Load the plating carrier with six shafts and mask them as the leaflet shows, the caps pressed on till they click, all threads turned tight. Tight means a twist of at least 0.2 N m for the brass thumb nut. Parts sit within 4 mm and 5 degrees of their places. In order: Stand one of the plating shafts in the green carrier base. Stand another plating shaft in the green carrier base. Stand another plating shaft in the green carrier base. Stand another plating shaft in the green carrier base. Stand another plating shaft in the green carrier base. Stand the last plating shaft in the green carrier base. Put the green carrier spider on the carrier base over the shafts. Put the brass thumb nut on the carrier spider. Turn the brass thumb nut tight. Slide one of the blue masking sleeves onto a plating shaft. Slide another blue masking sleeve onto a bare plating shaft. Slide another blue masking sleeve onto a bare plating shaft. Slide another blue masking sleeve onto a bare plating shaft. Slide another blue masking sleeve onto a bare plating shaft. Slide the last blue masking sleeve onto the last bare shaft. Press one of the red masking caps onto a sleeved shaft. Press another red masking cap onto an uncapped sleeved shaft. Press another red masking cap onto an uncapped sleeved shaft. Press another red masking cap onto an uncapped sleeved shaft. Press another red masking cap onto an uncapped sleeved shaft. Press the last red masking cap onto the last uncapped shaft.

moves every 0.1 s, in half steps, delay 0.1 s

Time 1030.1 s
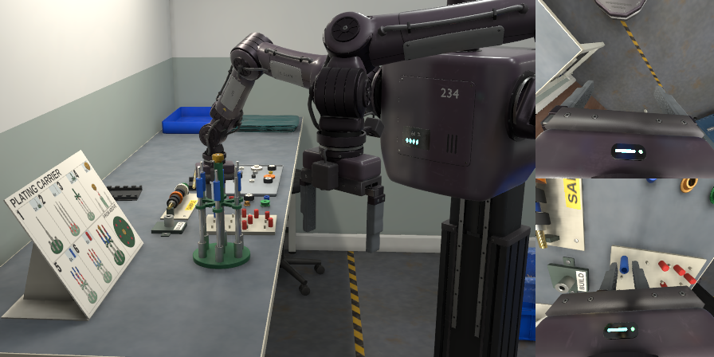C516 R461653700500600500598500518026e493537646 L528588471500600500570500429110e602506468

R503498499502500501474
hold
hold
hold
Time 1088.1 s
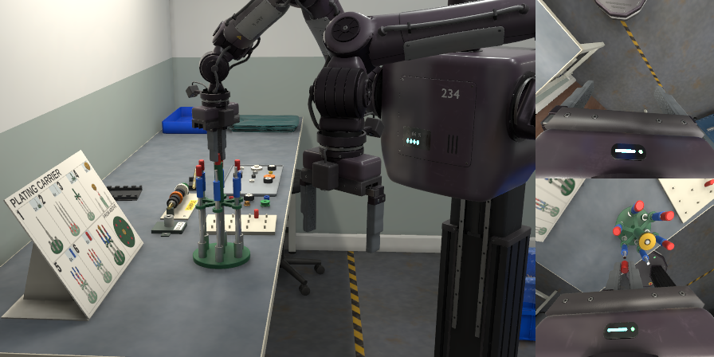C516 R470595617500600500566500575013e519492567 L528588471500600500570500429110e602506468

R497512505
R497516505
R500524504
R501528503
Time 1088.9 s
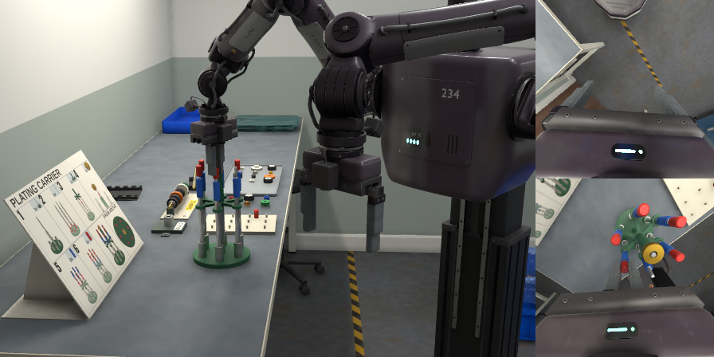C516 R469604618499600500566500575013e512496568 L528588471500600500570500429110e602506468

R504522500
R502524501
hold
hold
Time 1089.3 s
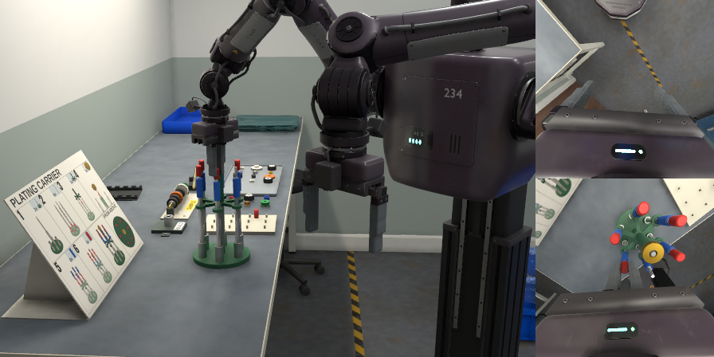C516 R469604618499600500566501575013e512496568 L528588471500600500570500429110e602506468

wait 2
R504518500
R504514500
R504510502
R504506502
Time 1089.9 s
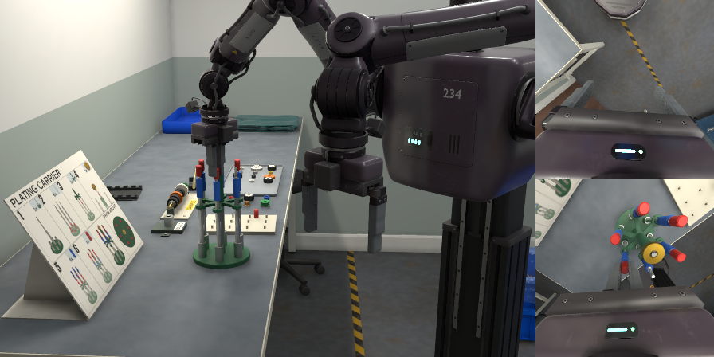C516 R469604618499600500566500575013e512496568 L528588471500600500570500429110e602506468

R504502500
R504500500500500500510
R504498500500500500508
hold
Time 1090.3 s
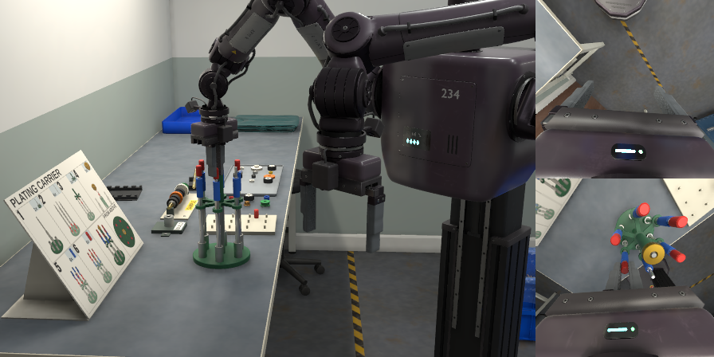C516 R469604618499600500566500575013e512496567 L528588471500600500570500429110e602506468

hold
hold
hold
hold
hold
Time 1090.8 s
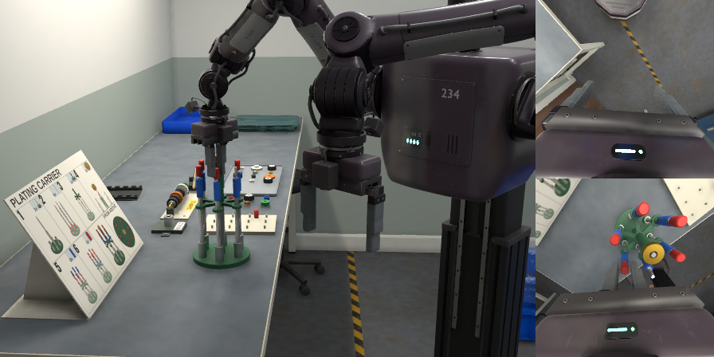C516 R469604618499600500566500575021e512496568 L528588471500600500570500429110e602506468

R502488501
R504476502
R507462513500502500500
R511450526500506500500
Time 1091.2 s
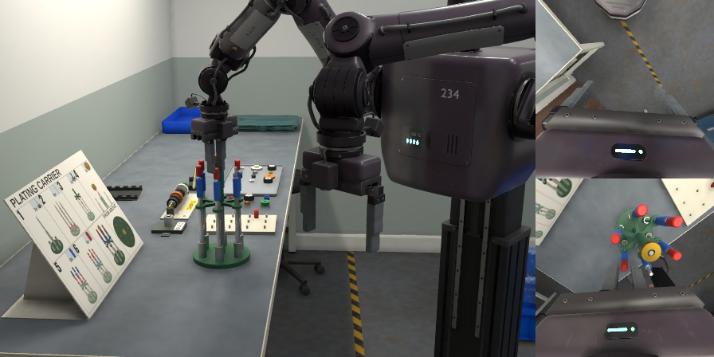C516 R469600619500600500566500575021e515494568 L527588471500600500570500429110e602506468

R516444548500512500500
R520448566500518500500
R523460582500522500500e496480547
R526476590500522500500
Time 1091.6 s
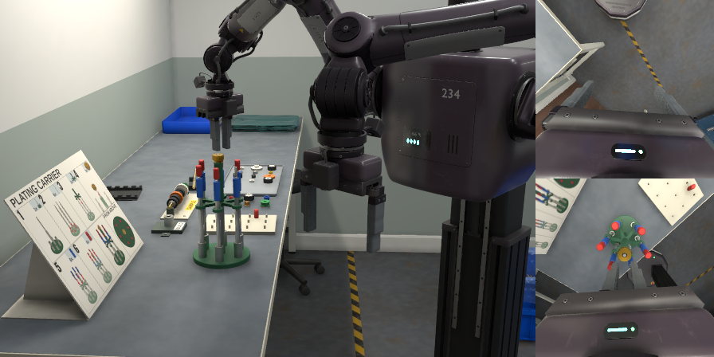C516 R473589633499600500575500566021e516490575 L528588471500600500570500429110e602506468

R526502590500524500500
R524528584500524500500
R524552580500524500500
R524568575500524500500
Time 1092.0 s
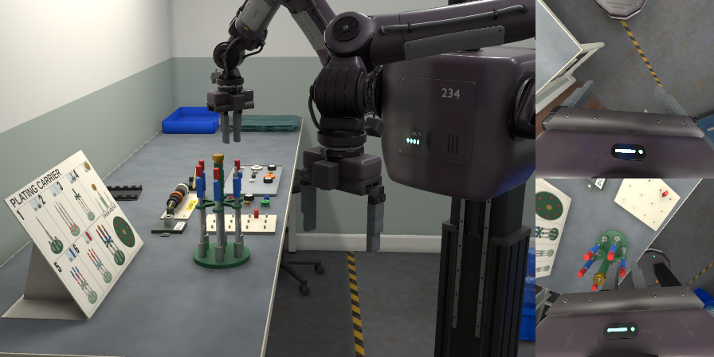C516 R478595652500600499586501551021e508491589 L528588471500600500570500429110e602506468

R522574575502524501500
R522574575502524501500
R523574573502524501500
R523576573502524501500
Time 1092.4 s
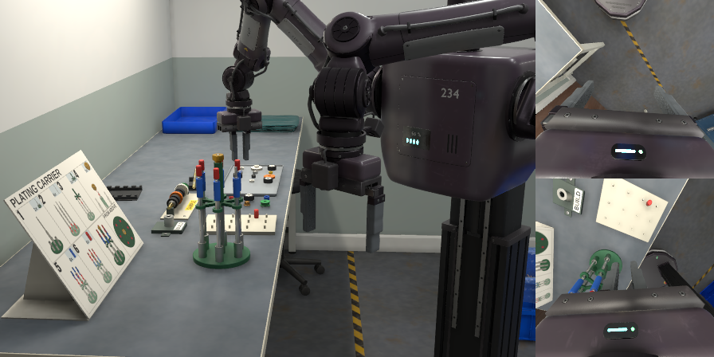C516 R482612668500600500594500534021e498499607 L528588471500600500570500429110e602506468

R522576575500524500500
R522576575500524500500
R522574575502524501500
R521574572502524501500
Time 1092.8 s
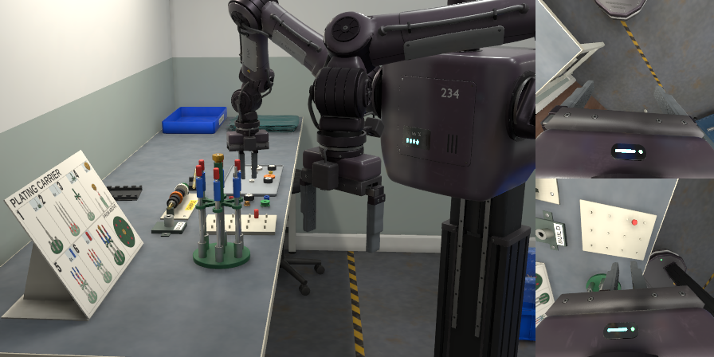C516 R487629685500600500599500516021e494510627 L528588471500600500570500429110e602506468

R521570565502522501500
R517566554502518501500
R511554539502514501500e498556539
R508540524500508500500
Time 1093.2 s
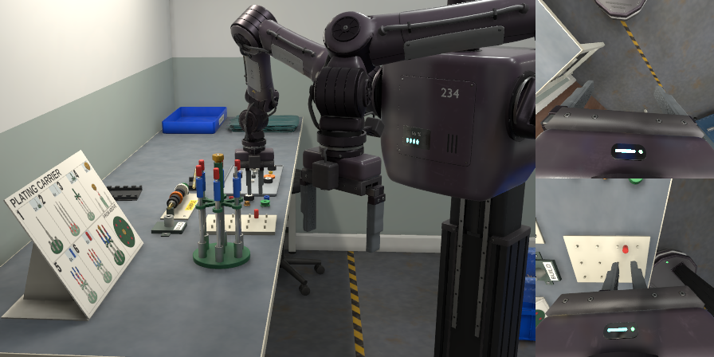C516 R490644697500600500600500502021e494523640 L528588471500600500570500429110e602506468

R506526510
R504514502
hold
hold
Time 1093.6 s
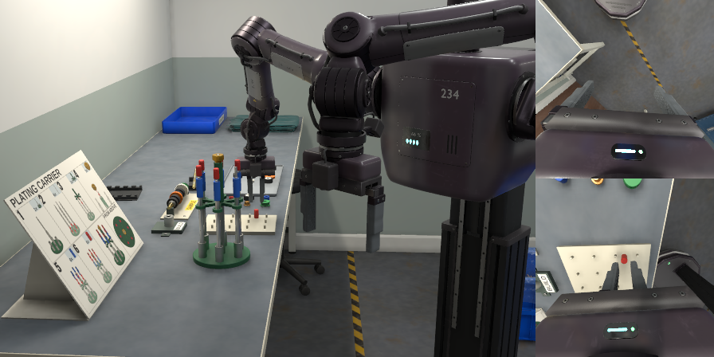C516 R490648698500600500600500501021e494527642 L528588471500600500570500429110e602506468

hold
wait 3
R503504499
R501512498
R501520498
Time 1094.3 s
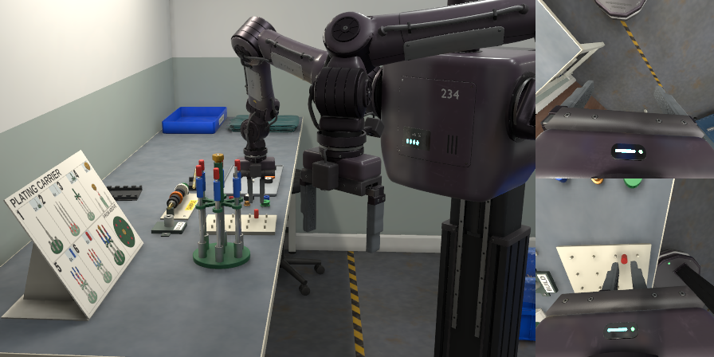C516 R490649698500600500600500501021e494528643 L528588471500600500570500429110e602506468

R503528499
R501530498
R501528498
R503522499
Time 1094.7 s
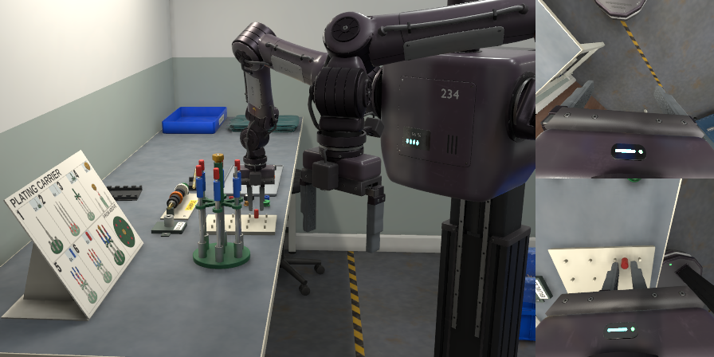C516 R490656698500600500600500501021e494531645 L528588471500600500570500429110e602506468

R503514499
R502504501
R502500501
R502500501502502501479
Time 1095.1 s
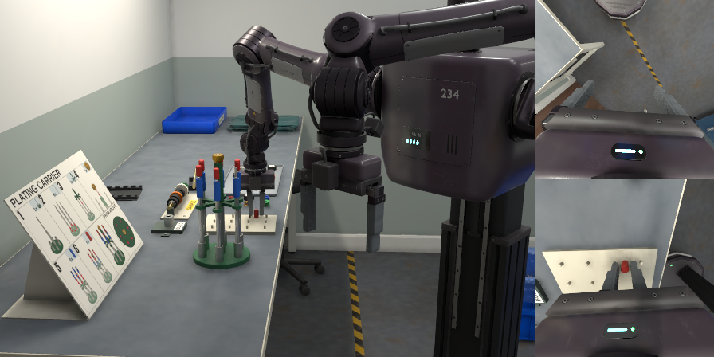C516 R490658698500600500600500501021e495533646 L528588471500600500570500429110e602506468

hold
hold
hold
hold
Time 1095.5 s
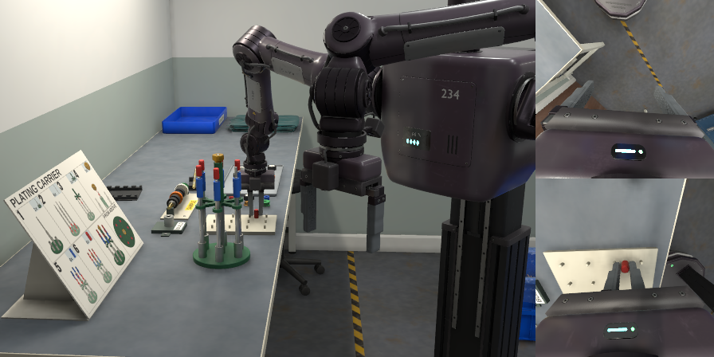C516 R490658698500600501600500500013e495533646 L528588471500600500570500429110e602506468

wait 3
R504490500
R504476497498498499500
R499458488499496502500
R501442476500494500500
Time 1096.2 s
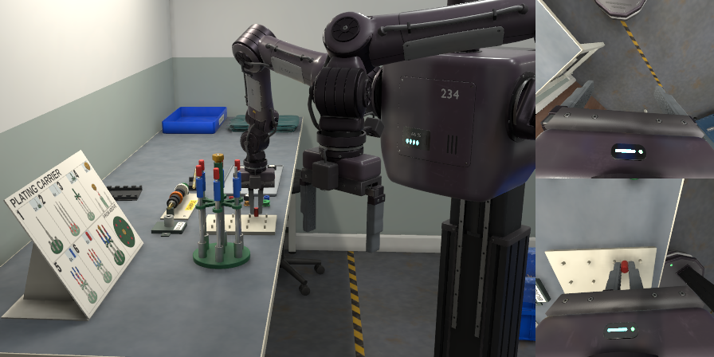C516 R490655698500600500600500501013e494529643 L528588471500600500570500429110e602506468

R499426459500488500500
R495418444500484500500
R494418434500482500500
R495418427498480499500
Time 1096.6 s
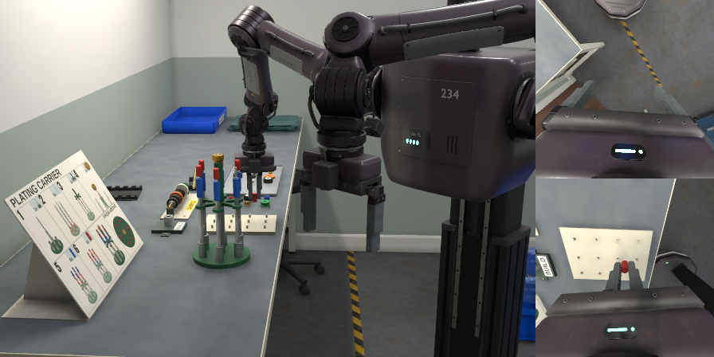C516 R489638688499600501599500511013e492515629 L528588471500600500570500429110e602506468

R495416427498478499500
R495416427498478499500
R496416428498480499500
R496416428498480499500
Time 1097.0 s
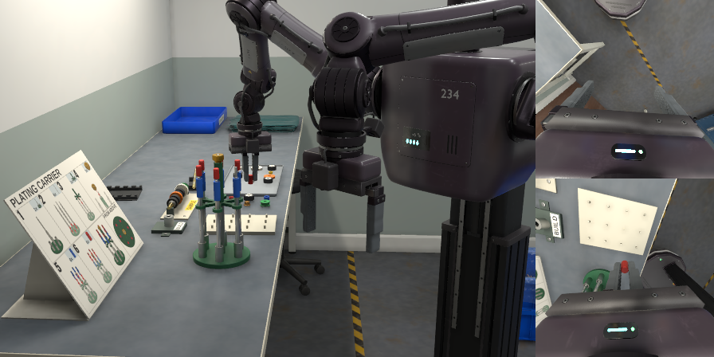C516 R487620671500600500596500527013e495502609 L528588471501600500570500429110e602506468

R495416427500480500500
R495418427500478500500
R494420425498478499500
R493428422498480499500e559470420
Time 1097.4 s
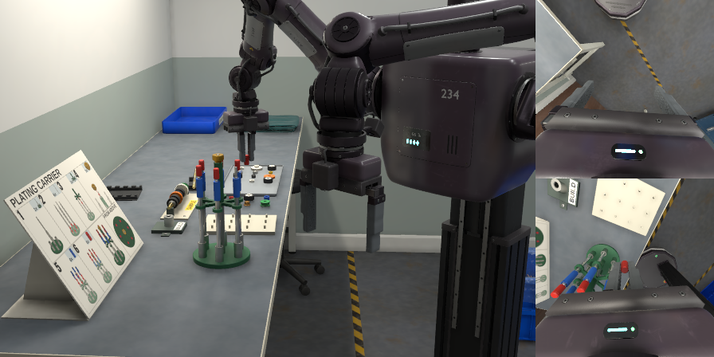C516 R485602655500600501591500542013e505494588 L528588471500600500570500429110e602506468

R494444416498480499500
R493460409497480501500
R492480410500482500500
R491498417500482500500
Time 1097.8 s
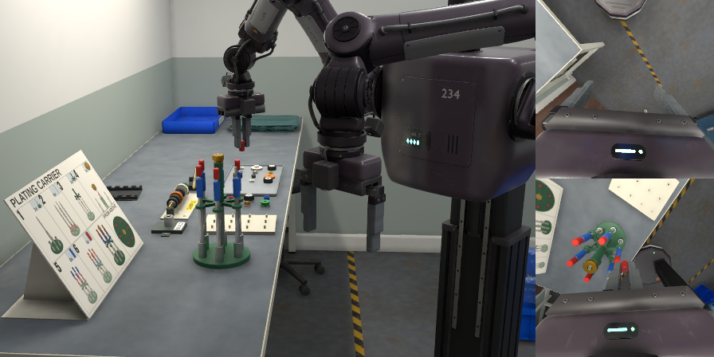C516 R483591636500600500583500555013e518491571 L528588471500600500570500429110e602506468

R495510436498488499500
R497514458497492501500
R501514480499496502500
R503512495
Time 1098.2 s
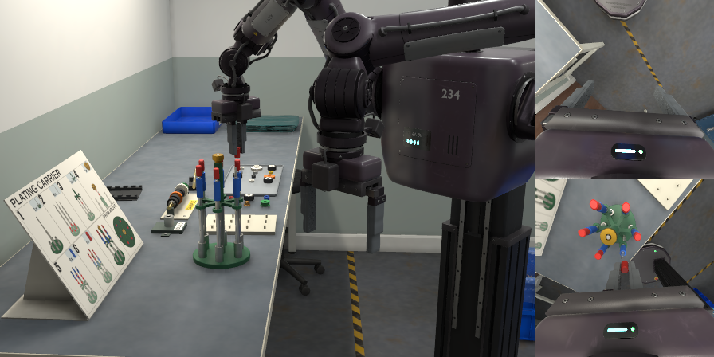C516 R482594623500600500578500562013e521493564 L528588471500600500570500429110e602506468

R502506501
hold
hold
hold
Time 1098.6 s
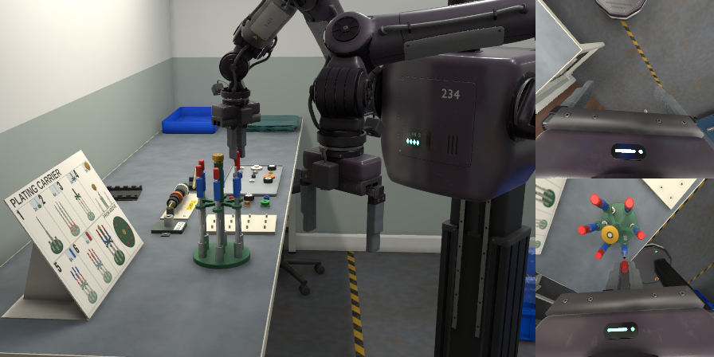C516 R481595623500600500578500562013e520493564 L528588471500600500570500429110e602506468

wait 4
R501502503
R500506504
R499512506
R499518506
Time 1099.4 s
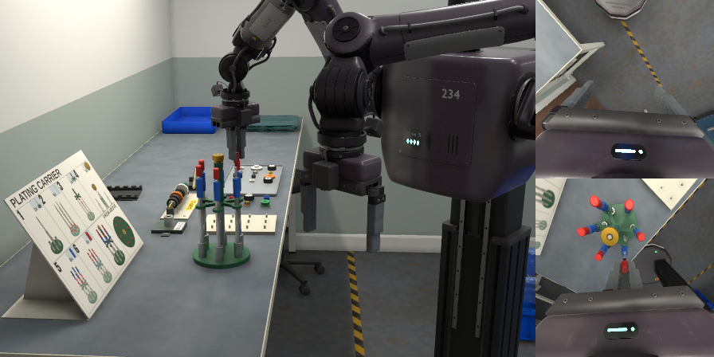C516 R481597624500600500578500562013e518494565 L528588471500600500570500429110e602506468

R500524504
R501528503
R502528501
R503526499
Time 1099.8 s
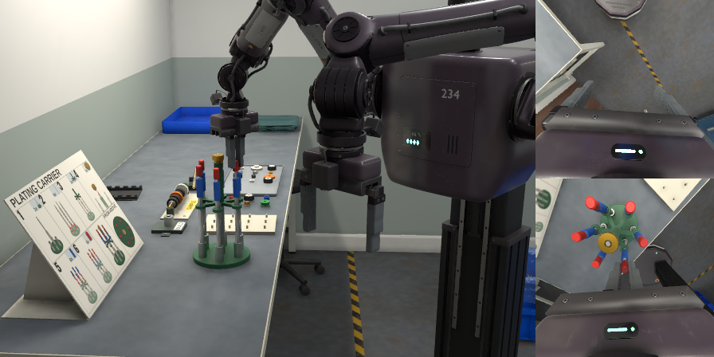C516 R480603624500600500578500562013e514496566 L528588471500600500570500429110e602506468

R503522499
R504520500
R504522500e491504504
R502526501
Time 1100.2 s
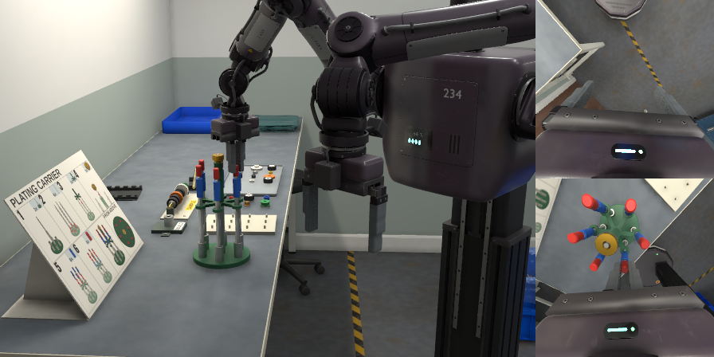C516 R481604624499600501578501562013e513497567 L528588471500600500570500429110e602506468

hold
hold
hold
hold
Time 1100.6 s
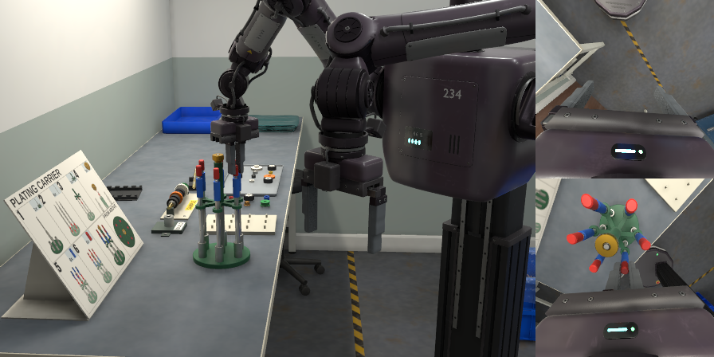C516 R480605624499600501578500563013e512497567 L528588471500600500570500429110e602506468

R504514500
R504508500
R502504501
R502500501498500499510
R504498500500500500508
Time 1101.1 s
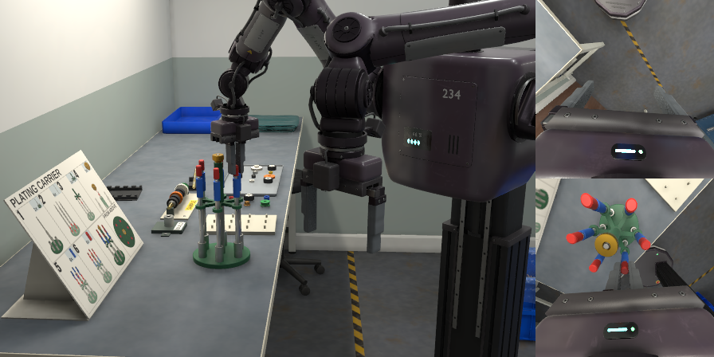C516 R480605624499600501578500562013e513497567 L528588471500600500570500429110e602506468

hold
hold
hold
hold
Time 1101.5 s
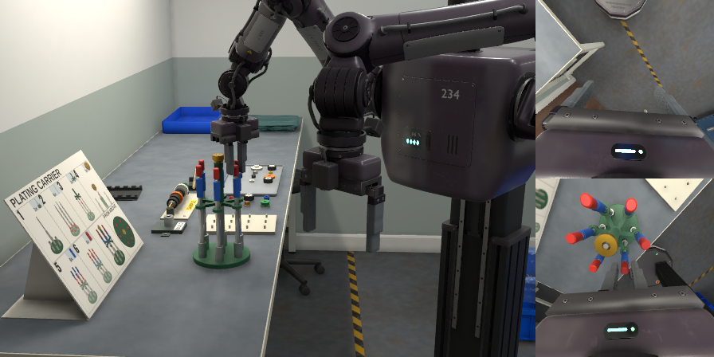C516 R481605624499600501578500562022e513497567 L528588471500600500570500429110e602506468

hold
hold
R502488501
R503476499
R497460492
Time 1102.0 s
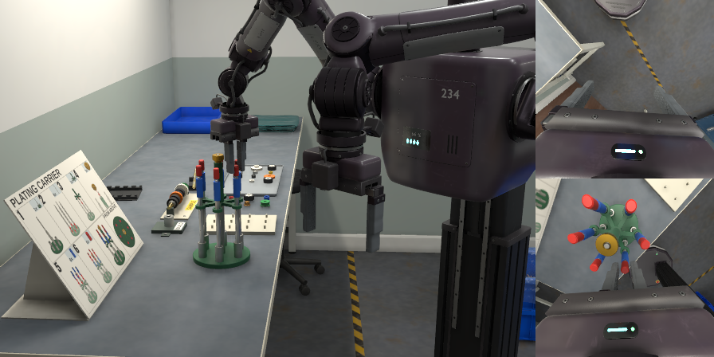C516 R480603624499600501578500563021e515496566 L527588471500600500570500429110e602506468

R493446483
R482434468
R474430455500500500540
R469436450500500500540
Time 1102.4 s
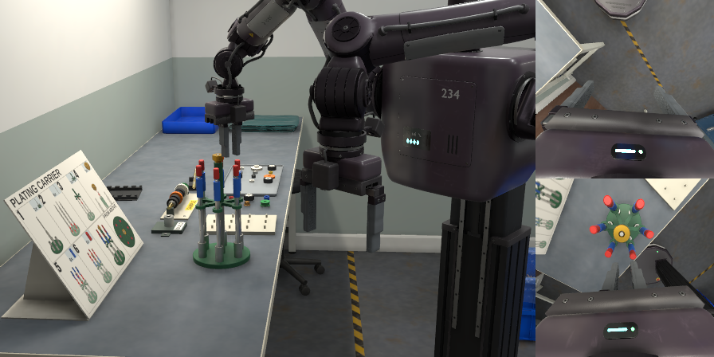C516 R476589618499600501578500562021e525492563 L528588471500600500570500429110e602506468

R471446451498500499540
R476462463498500499540e524486506
R485476477500500500540
R494488490
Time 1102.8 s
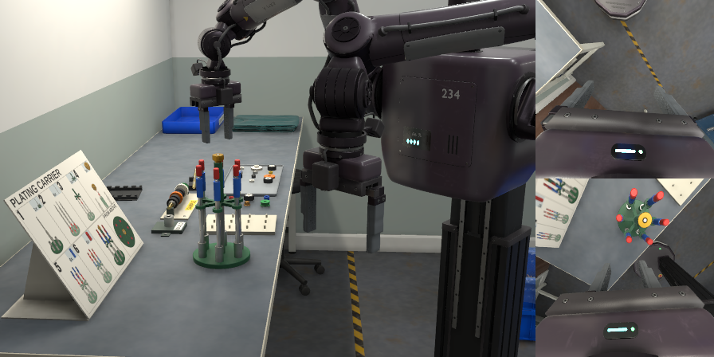C516 R470580609500600501578500562061e531490563 L528588471500600500570500429110e602506468

hold
R504498500
hold
hold
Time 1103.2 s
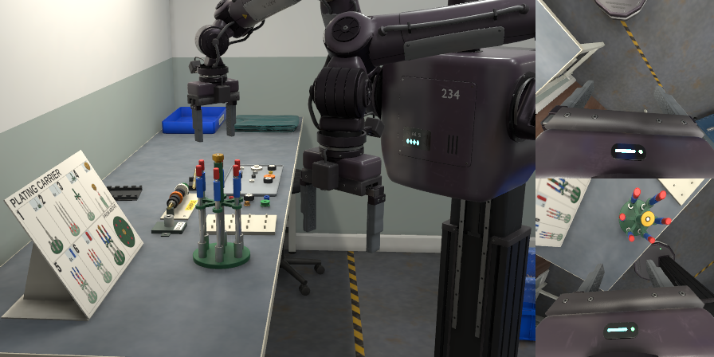C516 R470580609500600501578500562076e531489563 L528588471500600500570500429110e602506468

hold
hold
hold
hold
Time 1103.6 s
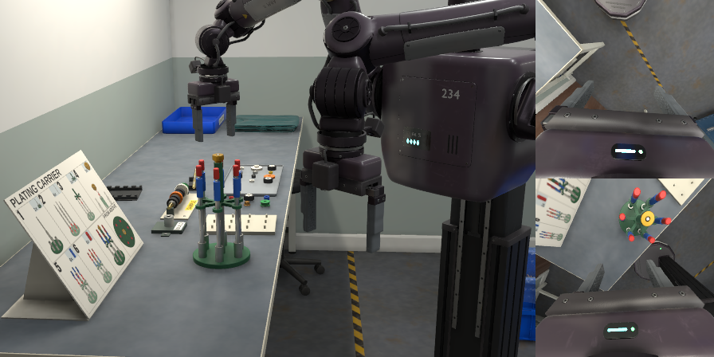C516 R470580609500600501578500562076e531489563 L528588471500600500570500429110e602506468

hold
hold
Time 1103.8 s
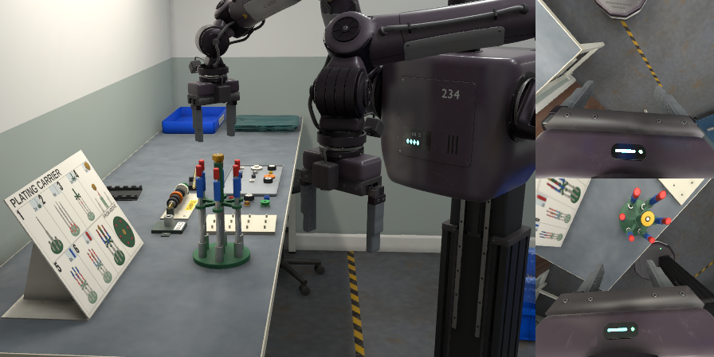C516 R470580609500600501578500562076e531489563 L528588471500600500570500429110e602506468

hold
hold
hold
hold
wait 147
done
